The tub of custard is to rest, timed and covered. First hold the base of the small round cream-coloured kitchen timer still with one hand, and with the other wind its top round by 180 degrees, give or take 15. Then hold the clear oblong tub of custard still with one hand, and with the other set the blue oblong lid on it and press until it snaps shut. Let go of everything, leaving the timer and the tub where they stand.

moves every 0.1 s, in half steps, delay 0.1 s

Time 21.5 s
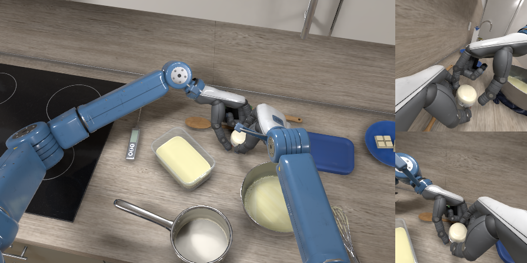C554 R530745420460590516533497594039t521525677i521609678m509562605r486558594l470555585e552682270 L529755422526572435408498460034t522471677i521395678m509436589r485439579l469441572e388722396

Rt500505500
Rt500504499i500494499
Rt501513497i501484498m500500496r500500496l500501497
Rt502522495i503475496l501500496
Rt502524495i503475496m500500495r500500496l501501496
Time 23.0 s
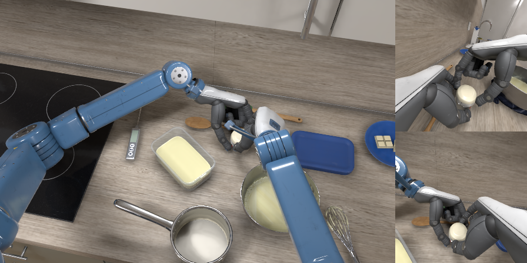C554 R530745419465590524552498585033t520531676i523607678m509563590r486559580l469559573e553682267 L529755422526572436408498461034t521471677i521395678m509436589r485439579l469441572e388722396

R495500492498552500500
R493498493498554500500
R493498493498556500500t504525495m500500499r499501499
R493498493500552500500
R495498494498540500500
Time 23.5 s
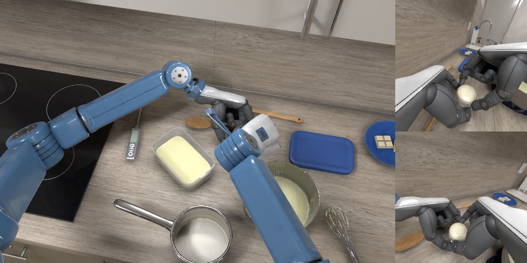C554 R529745419479590539586498550034t520530676i523606678m509564589r486561579l469559572e550684270 L529755422526572435408498461034t521471677i521395678m509436589r485439579l469441572e388722396

R498498496498526500500
R500498496
R500498496498504500500
hold
Rt504525495i501475495
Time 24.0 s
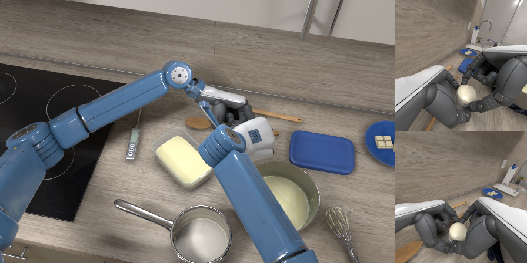C554 R529745419486590541593498536034t521530676i523606678m509564589r485561579l469559572e546684275 L529755422526572436408498461034t521471677i521395678m509436589r485439579l469441572e389722396

Rt503517497i501484497
Rt500504500i500496500
Rt499500500i501500500
Rt499500500i500501500
Rt500500499i500501500
Ri500501500
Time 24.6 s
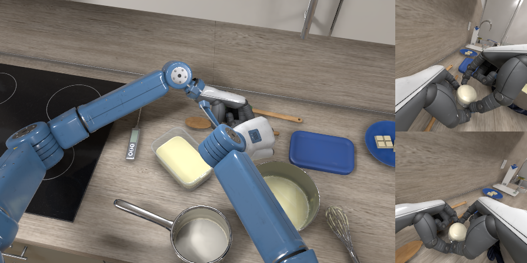C554 R529745419486590541593498536037t521528677i523608678m509564589r485561579l469559572e546684275 L529755422526572436408498460034t521471677i521395678m509436589r485439579l469441572e388722396

Rt500497500i500503500
Ri500503500 Lt503470493
Ri500502500
Rt500497500i499500500m500498507r501499502l500499502
R500494496500498500500t500498500i499499500m500499508r501497509l500497508
R500486496500494500500i499498500m500499508r501498507l500498505
R502480498500484500500m500500509l501498508
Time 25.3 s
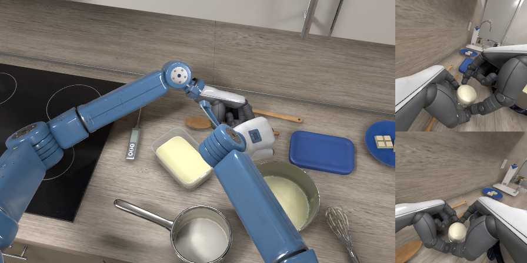C554 R529745419486590541593499536042t521524677i522611678m509562594r486559582l468558575e546684275 L529755422526572436408498460034t521471677i521395678m509436589r485439579l469441572e388722396

R504480500500466500500m500500508r500498505l502499506
R506484499500452500500m500500506
R506490499500446500500r500498504e522504476
R504494500502446500500r499500503l500500501
R504498500502448502500m500500501
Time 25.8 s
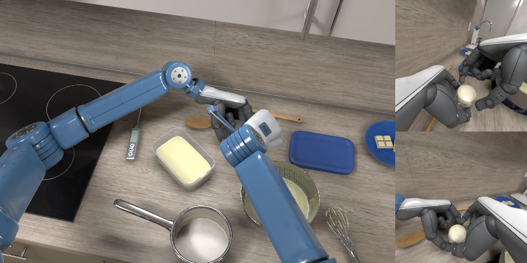C554 R529742419474591533576499565041t521523677i521609678m509562605r486556591l470556584e552681269 L529755422526572436408498460034t521471677i521395678m509436589r485439579l469441572e388722396

R504498502502450502500e498498504
R504502502502454502500r500501501e491488513
R504506502502460502500e484490520
R504508500502468500500e480502520
R500510498502482500500e482512516
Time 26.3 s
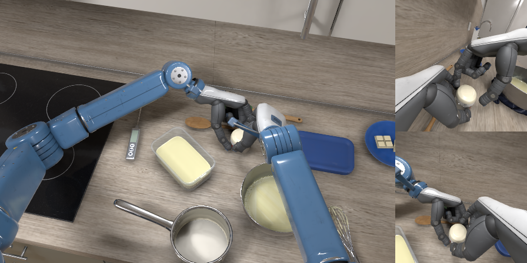C554 R530743420462591518540499592041t521523677i521609678m509562605r486557593l470556584e553678269 L529755422526572436408498460034t521471677i521395678m509436589r485439579l469441572e388722396

R498508496
hold
R500502496
hold
hold
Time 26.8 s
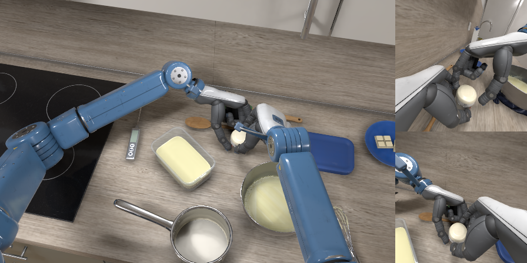C554 R530745420460590516533498595041t521523677i522609678m509562605r486557594l470556584e552679270 L529755422526572435408498460034t521471677i521395678m509436589r485439579l469441572e388723396

Rt500504500i499500500
Rt500508500
Rt500511500
Rt500502500i500497500
Rt501508498i502488498m500500497r500500498l501500498
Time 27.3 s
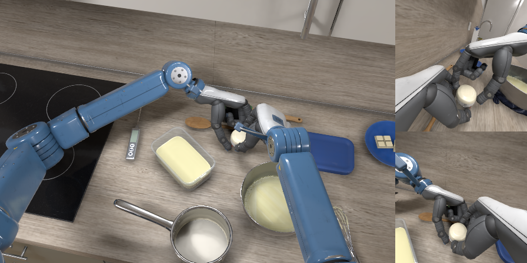C554 R530745420460590516533498594035t521529677i521608678m509562605r486557594l470556584e552679270 L529755422526572435408498460034t521471677i521395678m509436589r485439579l469441572e388723396

Rt501517496i502478496m500499495r500500496l501500496
Rt502523495i503475495r500500496
Rm500500495r500500496l501501496 Lt504469493
Rt502525495i503474495m500500495r500500496l501501496
Ri502475495r500501496
Rm500500496r500501496l500501497
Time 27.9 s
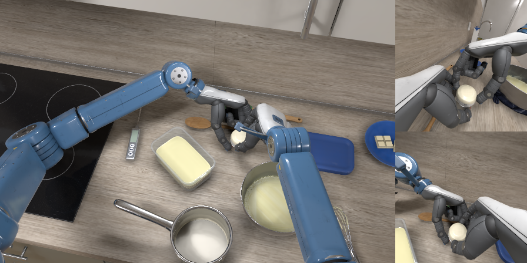C554 R530745420460590516533498594033t522530676i522605678m509562597r486557587l470557578e552679270 L529755422526572436408498460034t522471677i521395678m509436589r485439579l469441572e388723396

Rm500500496r500501496l500501497
R497500494500506500500
R497500492500518500500m500501496r499501497l500501497
R497500490500530500500e504502496
R495502490498538500500m500501497r499502498l500501498e497526494
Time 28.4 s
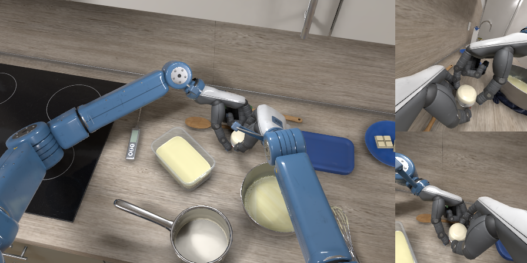C554 R530745420462590520541497591033t521530677i521605678m509562591r486558582l469558574e553677269 L529755422526572436408498461034t521471677i521395678m509436589r485439579l469441572e388723396

R495502490498540500500e490540501
R493502493498546500500e483538508
R493502493498552500500i503474494m500501499r500502499e478524516
R493502493500554500500
R491500493500556500500
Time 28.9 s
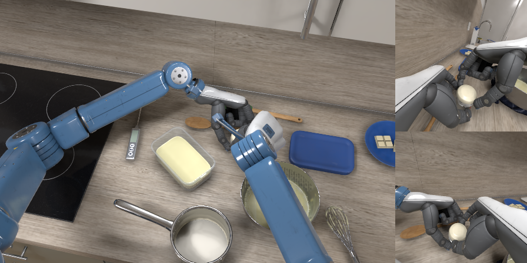C554 R530745419472590534575498566033t521530677i522605678m509564589r486560580l469559573e553684268 L529755422526572436408498461034t522471677i521395678m509436589r485439579l469441572e388723396

R491500493498552500500
R493500495498538498500
R496500496498524498500
hold
R500500496498504500500
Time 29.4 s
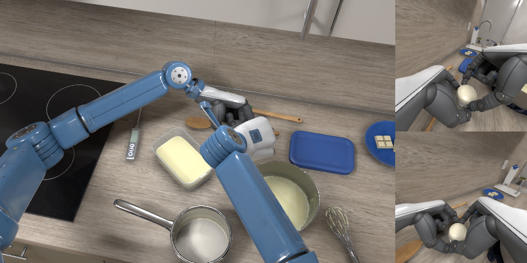C554 R529745419486590541593498537033t521530677i522605678m509564589r486561580l469559572e546685274 L529755422526572436408498461034t522471677i521395678m509436589r485439579l469441572e388723396

hold
hold
R500496496500500500500
hold
R500498496
hold
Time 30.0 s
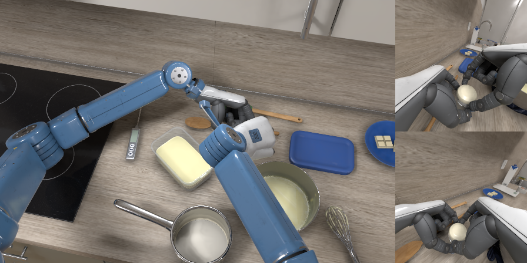C554 R529745419486590541593498536033t521530677i522605678m509564589r486561580l469559572e546684275 L529755422526572436408498461034t522471677i521395678m509436589r485439579l469441572e388723396

R500496496500500500500
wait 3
Rt503520496i502480496
Rt501508499i500492499
Rt500499500i500501500
Rr501500500l499500500
Rt500499500
Rt500499500i500500499
Rt500498500i500502500
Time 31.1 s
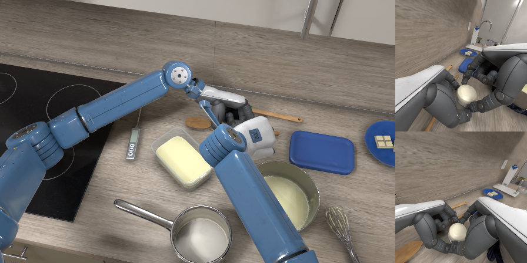C554 R529745419486590541593498537037t521528677i522608678m509564589r487561580l468559572e546684275 L529755422526572436408498460034t522471677i521395678m509436589r485439579l469441572e388723396

Rt500496500i500504500r499500500l501500500
Rt500497500
Rt500497500i500501500m500499505r499498503l502498503
Ri500499500m500499508r500499505l501499505
Ri500498500m500501510r500499504l501498504
Rm500500509r500498509l501498508
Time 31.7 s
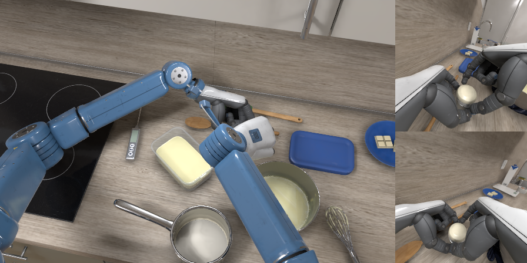C554 R529745419486590541593498536042t521524677i522611678m509563593r486559583l469558575e546684275 L529755422526572436408498460034t522471677i521395678m509436589r485439579l469441572e388723396

R500492496500496500500i499499500m500499507
R500484496500490500500m500498506r500499507
R504482498500474500500l500500503
R504484500500456500500r500500502
R508488499500446500500
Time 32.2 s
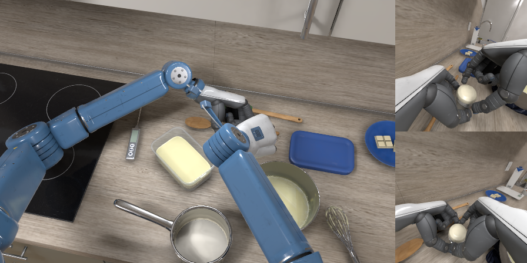C554 R529743419482590539589498545041t521524677i521609678m509562605r486557593l470555583e548683273 L529755422526572436408498460034t522471677i521395678m509436589r485439579l469441572e388723396

R506492499500444500500
R506496501502446502500
R504496502502450502500
R504500500502454502500e495494509
R504504500502458502500e487490515
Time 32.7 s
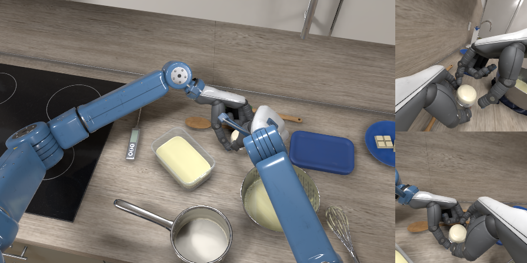C554 R530742419466591524556499583041t521523677i521609678m509562605r486557594l469555585e553681268 L529755422526572436408498460034t522471677i521395678m509436589r485439579l469441572e388723396

R504506502502464502500e478498524
R502508500502480502500
R498510498502492500500
hold
hold
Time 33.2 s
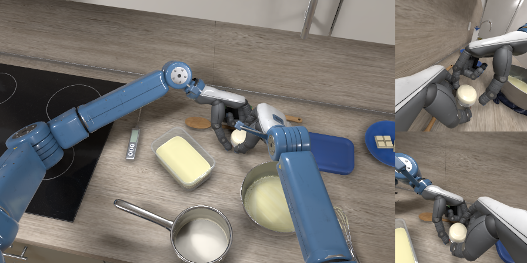C554 R530745420460590515532498595041t521523677i521609678m509562605r486557594l469555585e552679270 L529755422526572436408498460034t522471677i521396678m509436589r485439579l469441572e388723396

R500500496
hold
Rt500503500
Rt500507500
Rt500510500 Lt502469492
Rt500501500i500499500
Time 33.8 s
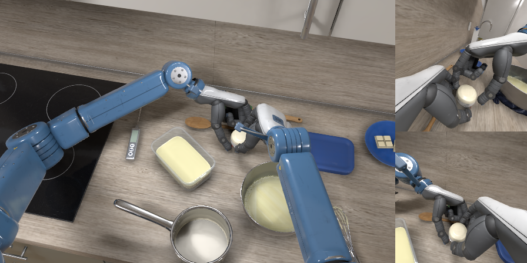C554 R530745420460590516532498595036t521528677i521609678m509562605r486557594l469555585e552680270 L529755422526572435408498460034t522471677i521395678m509436589r485439579l469441572e388723396

Rt500506499i501491499m500500498r500500499l501500499
Rt501515497i502481497m500500495r500500496l501501496
Rt502524494i503475495
Rm500500495r500500496l501501496
Rt502525494i503474495m500500496r500500496l501501496
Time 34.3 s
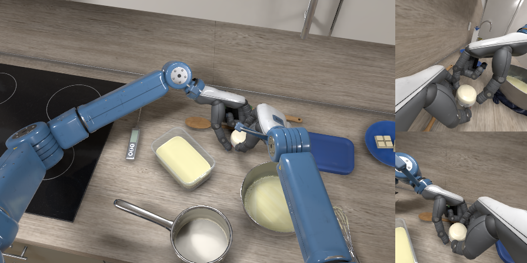C554 R530745420460590516532498595032t522530676i521606678m509562600r486557590l470556581e552680270 L529755422527572436408498460034t522471677i521395678m509436589r485439579l469441572e388723396

Rm500500496r500500496
Rm500500496r500501496l500501497
Rm500500496r500501496l500501497
R498500496500504500500m500500496r499501496l500501497
R497500494500514500500m500500496r499501496l500501497
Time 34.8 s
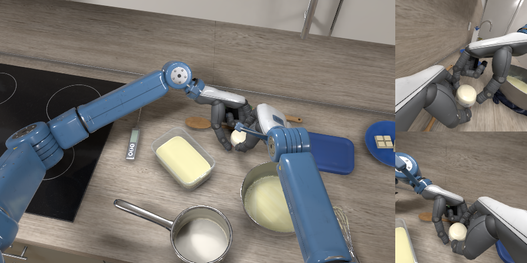C554 R530745420460590516533498595032t522531676i522606678m509562595r486558584l470558576e552680270 L529755422526572436408498460034t522471677i521395678m509436589r485439579l469441572e388723396

R497500492498526502500e500500500
R495500490498536500500m500501497r500502498l500501498e500512496
R495500490498540500500e494530499
R495500490498544500500e486538505
R493500493498550500500t504524495m500501499r499502499e479528514
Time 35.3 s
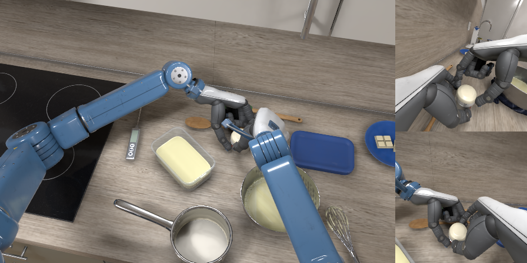C554 R530745419466590527558498581033t520531676i522606678m509563589r486560580l469559573e554681267 L529755422526572436408498461034t522471677i521395678m509436589r485439579l469441572e388723396

R493500493500554500500
R493500493500556500500
R491500493498554500500
R493500495498542498500
R496500496498528498500
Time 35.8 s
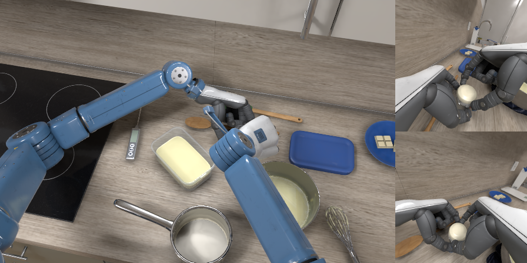C554 R529745419482590540590498545033t521530676i522606678m509564589r485561580l469560572e549685271 L529755422526572436408498461034t522471677i521395678m509436589r485439579l469441572e388723396

R498498496498516500500
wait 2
Rt503519496i501481496
Rt501506499i500493499
Rt500499500i500501500
hold
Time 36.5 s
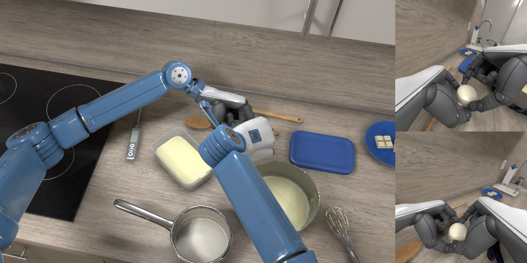C554 R529745419486590541593498536034t521529676i522606678m509564589r485561580l469560572e546685275 L529755422526572436408498461034t522471677i521395678m509436589r485439579l469441572e388723396

Ri500501500
Rt500499500
Rt500497500i500503500
R500498496t500491500i500507500m500499505r500498503l501498503
Rt500489500i500510500m500499508r501497505l501497504
Rt500488500i500511500m500501510r500497509l501497508
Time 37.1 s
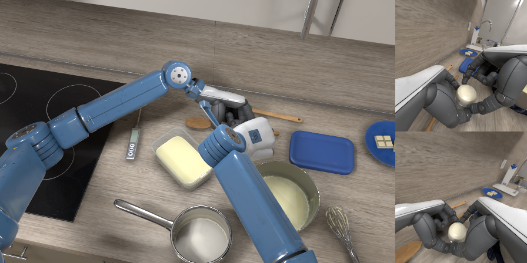C554 R529746419486590541593498536044t521523677i522613678m509563591r485560581l469558574e546685275 L529755422526572436408498460034t522471677i521395678m509436589r485439579l469441572e388723396

Rt500489500i499510500m500500509r500500506l500499505
Rt500489500i499510500m500499508r500499504l500499504
Rt500489500i500510500m499498506r500500503l501500502
Rt500489500i500511500r500500503l501500502
Rt500489500i500511500r500500503l501500502
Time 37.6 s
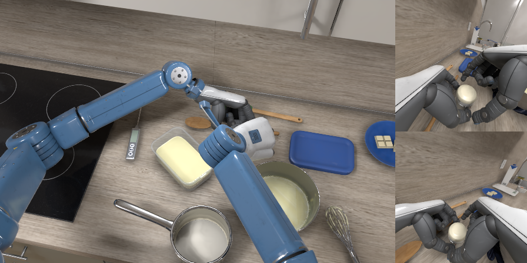C554 R529746419486590541593498536069t521505677i521630678m509562604r486558590l469556581e546685275 L529755422526572436408498460034t522471677i521395678m509436589r485439579l469441572e388723396

Rt500489500i500511500r500500503l500500503
Rt500489500i500510499r500499502
Rt500492500r500499502
Rl501500501
Ri500499500
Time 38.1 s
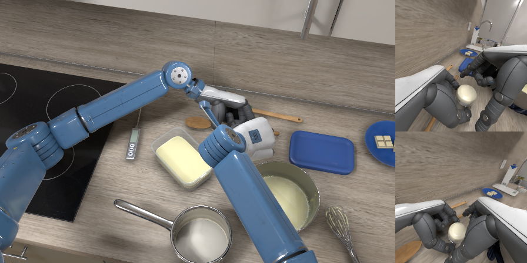C554 R529745419486590541593498536094t521488676i521645677m508561605r486557594l469556584e546685275 L529755422526572436408498460034t522471677i521395678m509436589r485439579l469441572e388723396

Ri500499500
hold
R500494496i500504499
R500480496
R498460496
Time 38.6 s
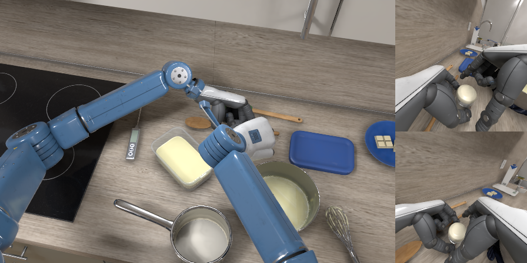C554 R529745419486590541593498536092t521488676i521642678m508561605r486557594l470556585e546685275 L529755422526572436408498460034t522471677i521395678m509436589r485439579l469441572e388723396

R495438494
R489428489500498502500e508454501
R471444469504492504500e525456485
R453468450507488507500 L500494496
R444488439509486509500 L500482496
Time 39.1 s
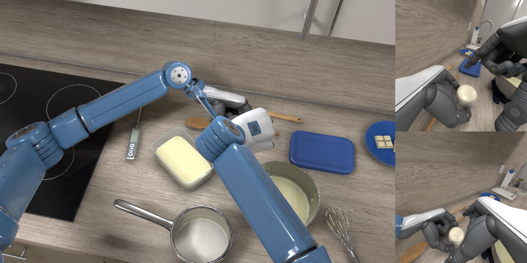C554 R525731415484589543592498539094t521488676i521645677m508561605r486557594l470556585e550675273 L529755422526572436408498460034t522471677i521395678m509436589r485439579l469441572e388722396

R442496440509486509500 L496466498500498500500
R440502440509484509500 L481450514500490500500
R438508442507484511500 L463446528500482500500
R438514442507484511500 L451460535500474498500
R442518442509486509500 L447482537500468498500
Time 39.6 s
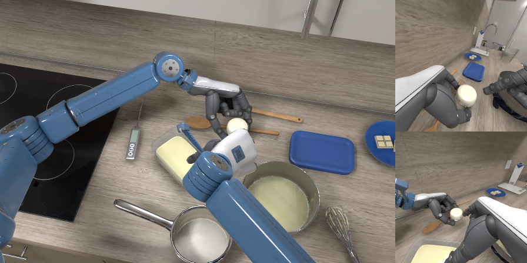C554 R508730400471583548587502550094t521488676i521645677m508561605r486557594l470556585e560679261 L524745426533572439413498451034t522471677i521395678m509436589r485439579l469441572e382718398

R451518449507488509500 L447494537500466500500
R460516458505488508500 L449494537500464500500
R473510471505492506500 L449494537500464500500
R480508480502494504500 L449496537500466500500t502470493
L449496535500466500500
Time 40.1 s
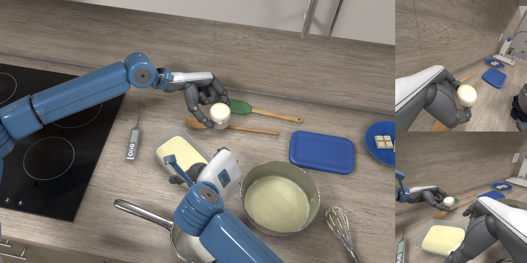C554 R497734389463578550582503557094t521488676i521645677m508561605r486557594l470556585e564687252 L512744437550572451431498427034t522471677i521395678m509436589r485439579l469441572e360709397

R497498494 L451496533500466500500
R500496496500500502500 L455496531500466500500
L459498528500466500500
L460498526500466500500
L460500524500466502500
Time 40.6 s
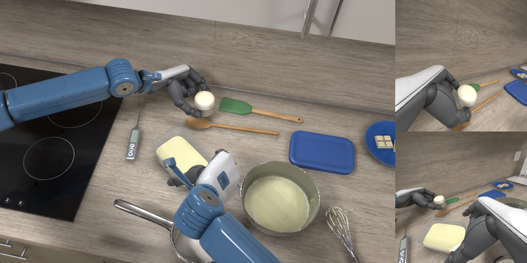C554 R496734388461578550581504558094t521488676i521645677m508561605r486557594l470556585e565688251 L499744449564571472462498408034t521471677i521395678m509436589r485439579l469441572e345699394

L460500524500464502500
L460500526500464500500
L461500528500464500500
L461502528500464502500
L461504528502464502500
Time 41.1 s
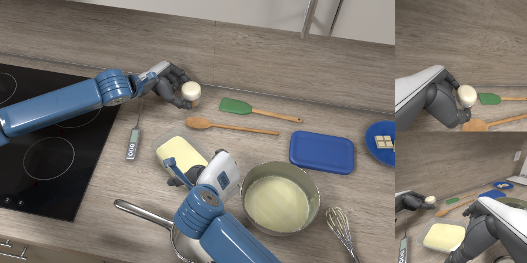C554 R496734388461577549581504558094t521488676i521645677m508561605r486557594l470556585e565688251 L488744459570571495495498400034t521471677i521395678m509436589r485439579l469441572e341709387

L463510528502466500500e514550478
L466522525500472500500
L472532521500478502500
L483532512500486502500
L494526503
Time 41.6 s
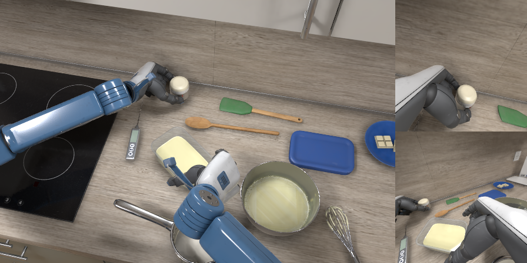C554 R496734388461578550581504558094t521488676i521645677m508561605r486557594l470556585e565688251 L479750467569571513520498402034t521471677i521395678m509436589r485439579l469441572e342721380

L498516498
L498510496500498500500
L500504496
L500502496
hold
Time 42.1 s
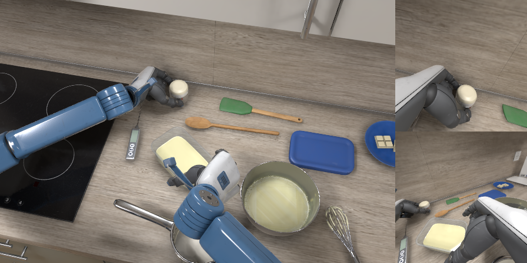C554 R496734388461578550581504558094t521488676i521645677m508561605r486557594l470556585e565688251 L479754468569571514522498402034t521471677i521395678m509436589r485439579l469441572e344725378

hold
hold
R496510500 L500498496t501485497i502515497
R494524505498500498500 Lt499500500i500501500
R495532507 Lt500501500i500499500
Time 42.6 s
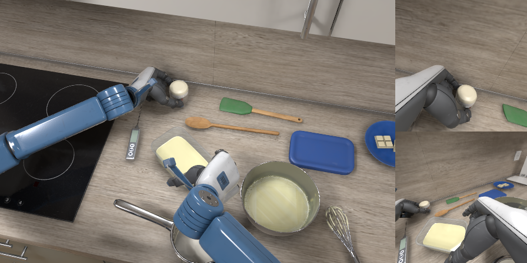C554 R496736389461578549581504558094t521488676i521645677m508561605r486557594l470556585e564688251 L479755467569571514522498402035t521471677i521395678m509436589r485439579l469441572e344725378

R496534504500502498500
R498538500 Lt501500500i500499500
R498536498 L498492496t501500500
R498534496500500500500 L489476495t501505500i500496500m500500501r500500501l500500501e491482509
R500534496 L479454492t501510500i501491500m500501507r500501502l500501502
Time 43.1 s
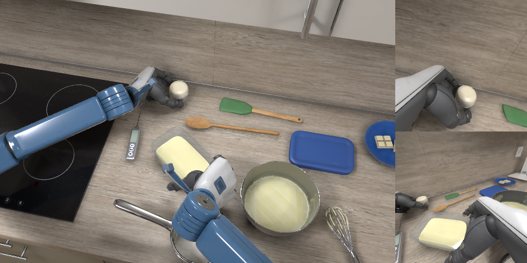C554 R495746390462579549582504558094t521488676i521645677m508561605r486557594l470556585e562693253 L479754467569571514522498402038t521474677i521392678m509436589r485439579l469441572e344725378

R500528496 L468430485500502502500t500508500m500503511r500503509l501503507
R500520498 L472416479500504504500t500504500i500497500m500502511r500502506l501502505e473450515
R500512498 L511422471499506510500m500500508r501504506l501502507e500442538
R500508496 L555438462499510514500m500500505r501502505l501501506e535432565
L569462465502510516500m500500503e543424570
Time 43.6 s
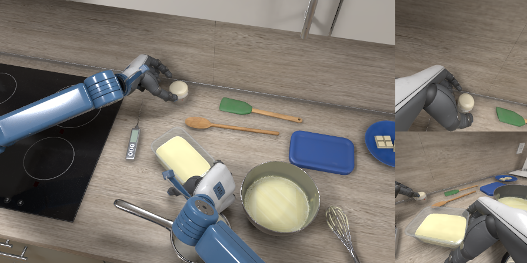C554 R495753390462579549582504558094t521488676i521645677m508561605r486557594l470556585e560698252 L477736462566574512519499402049t521482677i521385678m509438603r486443588l469444580e338715382

L561482468501508514500m500500502r500500503e544446554
L551490471499508512500r499499502l500500501e550490533
L553492469499508512500r499499502e570542517
L561492468501508512500e589574505
L569496465501510512500e597572502
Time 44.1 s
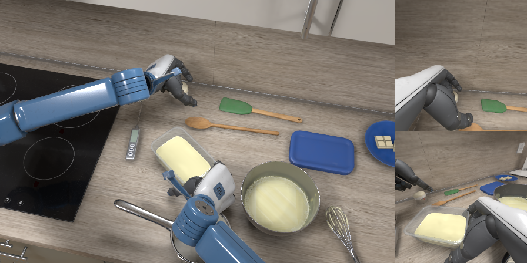C554 R495754390462579549582504558094t521488676i521645677m508561605r486557594l470556585e560698252 L493733454556582508512502401049t521482677i521386678m509438605r486443593l469444584e352708394

L575496462501510512500r500500501e597548508
R500498498 L578496460501510514500e600528514
L584494455502510516500e606522513
L590492453502510516500e616516512
R500498496 L594490452500512516500
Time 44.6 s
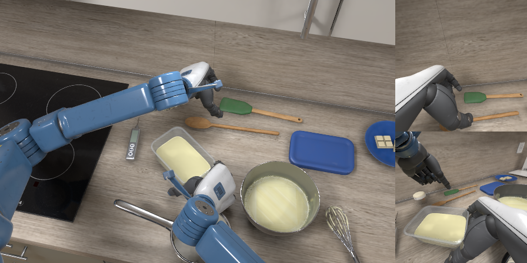C554 R495754390462579549582504558094t521488676i521645677m508561605r486557594l470556585e560698252 L515733443545589504502504400049t521482677i521386678m509438605r486443594l469444584e379720396

L594486452500512518500
L594484450502512518500
L595484450502512518500
L595484450502512518500
L595484450502512516500e617478488
